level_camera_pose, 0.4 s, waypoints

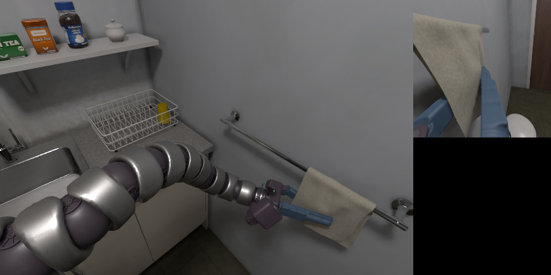R 353 558 325, 92 -1 -39, -39 1 -92, 2. Camera 1594, 0 61 79, 100 0 0
R588640331592499461461501408002

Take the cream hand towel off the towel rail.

R588646331592499461461501408000
